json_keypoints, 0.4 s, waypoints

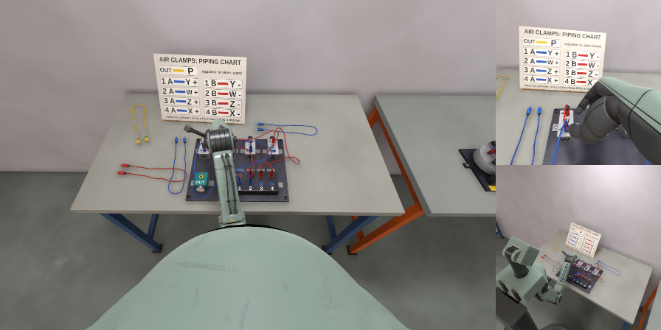R 681 161 127, 18 47 -86, 94 -35 0, 12, tips 19 34 148, 20 79 150, 8 52 88, -13 49 79. Base. Head 0 56. Camera 101 0 811, 56 0 -83, 0 -100 0
{"arm": {"points": [659.0, 104.4, 231.0, 665.6, 166.7, 127.4, 696.0, 155.2, 127.5], "thumb": [19.3, 34.1, 148.5], "index": [20.4, 78.8, 149.7], "middle": [8.0, 52.4, 88.5], "ring": [-13.1, 48.8, 79.4]}, "base": [0.0, 0.0, 0.000], "head": [0.001, 0.977]}

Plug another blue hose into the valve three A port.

{"arm": {"points": [655.4, 93.8, 264.8, 661.5, 156.1, 161.1, 691.9, 144.7, 161.1], "thumb": [19.4, 33.9, 148.9], "index": [19.9, 78.3, 149.6], "middle": [7.7, 52.4, 89.8], "ring": [-13.0, 48.8, 79.5]}, "base": [0.1, 0.0, 0.000]}
